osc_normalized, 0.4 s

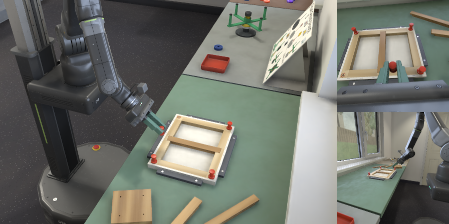R 502 -205 95, 76 2 -65, 4 -100 1, 16. Base. Camera 858 -1033 856, -29 74 -61, 93 36 -1

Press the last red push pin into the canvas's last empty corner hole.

[-0.008, 0.517, -0.091, 0.011, -0.007, 0.208, 0.99, 0.000, 0.000, 0.000]
